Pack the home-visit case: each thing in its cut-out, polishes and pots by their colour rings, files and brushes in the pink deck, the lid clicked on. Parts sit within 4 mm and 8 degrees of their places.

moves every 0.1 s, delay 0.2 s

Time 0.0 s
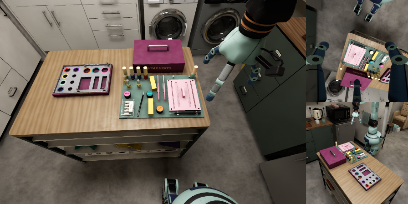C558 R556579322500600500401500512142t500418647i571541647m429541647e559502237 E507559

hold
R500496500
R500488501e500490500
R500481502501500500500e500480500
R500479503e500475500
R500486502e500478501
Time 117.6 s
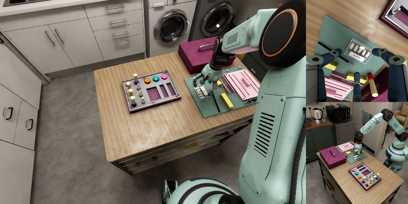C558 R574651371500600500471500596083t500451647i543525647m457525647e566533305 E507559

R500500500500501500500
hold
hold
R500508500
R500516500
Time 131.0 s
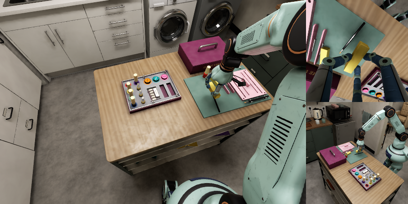C558 R576644363500600500404500470033t500478648i521514648m479514648e565526298 E507559

R449500511499499501500
R449501511
R449504511
R450508510500499500500
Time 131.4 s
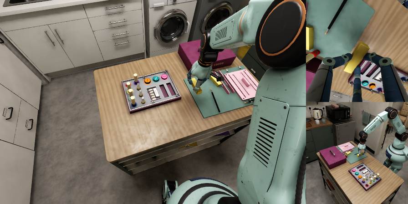C558 R556643368500600499405500470033t500478648i521514648m479514648e558527300 E507559

R451511510
R452516510
R456521509
R470524506501499501500
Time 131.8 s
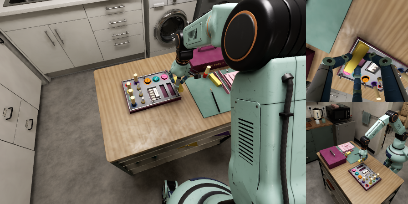C558 R531647373501600499405500469033t500478648i521514648m479514648e544535306 E507559

R482525503
R493518501
R499510500
hold
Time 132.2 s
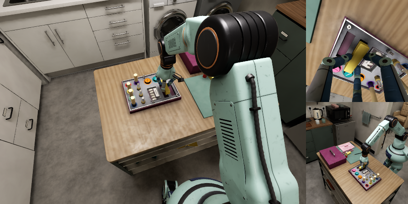C558 R519657375500600499405500468033t500478648i521514648m479514648e539542310 E507559

hold
hold
hold
hold
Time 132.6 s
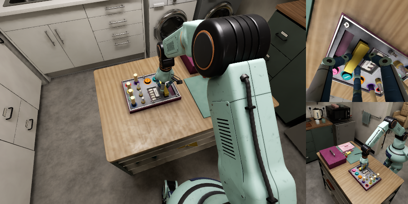C558 R519658375500600500405500468033t500478648i521514648m479514648e539542310 E507559

R500502499
R501503498
R501503499
R500503500
R500503500
R500503500
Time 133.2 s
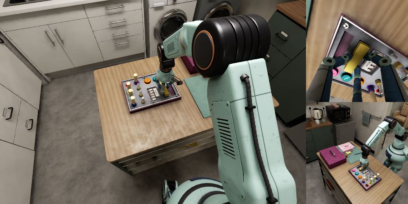C558 R519660375500600500405500468033t500478648i521514648m479514648e539543310 E507559

R500504500
R500506500
R500508500
R500508500
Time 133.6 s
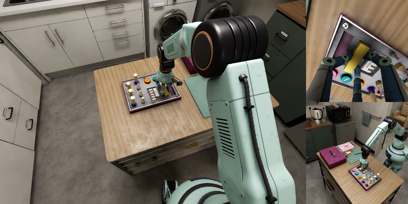C558 R519661375500600500405500468033t500478648i521514648m479514648e538544311 E507559

R500505500
hold
Ri497494498m502495499
hold
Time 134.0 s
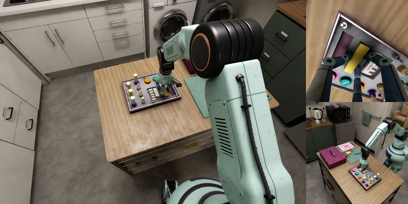C558 R519664375500600500405500468032t500478648i521514647m479514648e538545312 E507559

Rt500509497i498495499m502496499
Rt500503499i499498500m501499500
Rt500499500i501500500m499500500
Rt500497500i503501500m497501500
Rt500495500i505502500m495502500
Rt500483499i515507499m486507499
Rt500482499i516507499m485507499
Rt500485498i514506498m486506498
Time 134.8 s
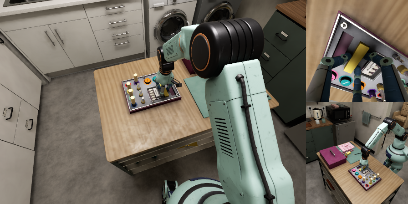C558 R519664375500600500405500468039t500474648i524515647m477515647e538545312 E507559

Rt500497499i509504499
Rt500504500i503501500m496501499
Ri495498501m504498501
Ri493497501m506497501
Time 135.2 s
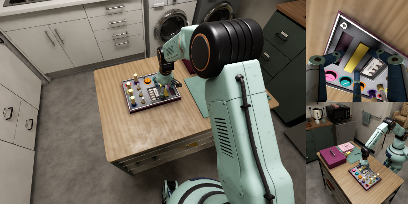C558 R519664375500600500405500468071t500457646i539522646m462522646e538545312 E507559

Rt500502500i492496501
Rt500501500i494497500
hold
Ri497498500m501500500
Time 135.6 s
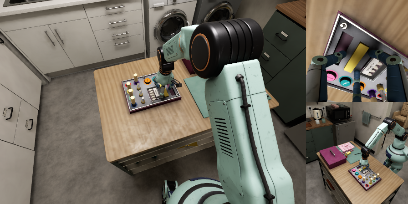C558 R519664375500600500405500468061t500462646i533519647m466519646e538545312 E507559

R500500500
R500497500
R500494500i501500500
R500489500i502501500
R500487500
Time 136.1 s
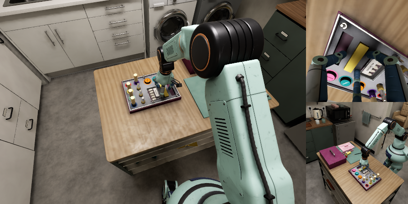C558 R519663374500600500405500468057t500463646i530517647m467519646e538544311 E507559

R500492500
R500498500
hold
hold
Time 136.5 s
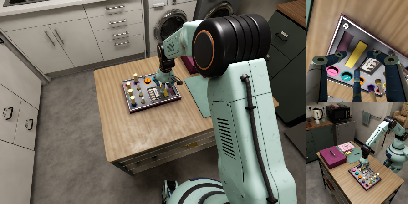C558 R519659374500600500405500468059t500463646i532518647m467519646e539542310 E507559

R502492501t500506500i495497500m505497500
R507484503t500512500i489494500m510494500
R517479508500501500500t500512500m510494500
R528478513500502500500t500502499i496498499m503498499
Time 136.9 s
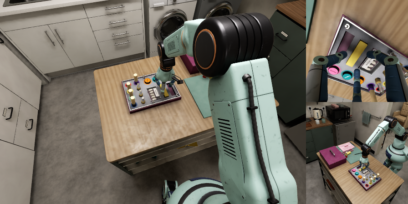C558 R521655375500600500405500468048t500468647i528516647m472517646e540540309 E507559

R538480517500503500500t500505498i492495497m508495497
R543484519500503500500t500501500i498499500m501499500
R545488520499504500500t500506499i494497498m505497499
R546491521500504500500t500507498i492495497m508496497
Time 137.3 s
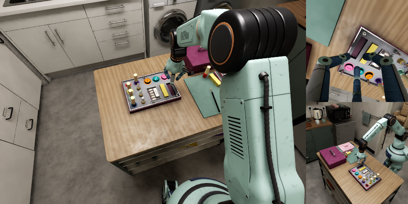C558 R536647382499600500404499472031t500476645i519511645m480512645e548539310 E507559

R546493521500504499500t500498501i502501501m498501501
R546495520500504499500t500497502m497502502
R547496521500504500500t500496502
R547497521501504500500
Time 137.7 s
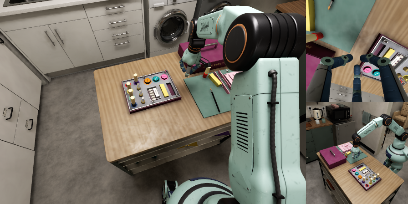C558 R556643391500600499402499478029t500477646i518510646m480511645e558544314 E507559

R546498521501504499500
R543499519500503499500
R537500516500502500500
R529500513501502500500
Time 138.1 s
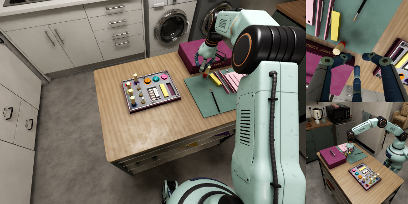C558 R574642400500600500401500483032t500476647i521512646m479512646e565551318 E507559

R517500508
R509500504
hold
hold
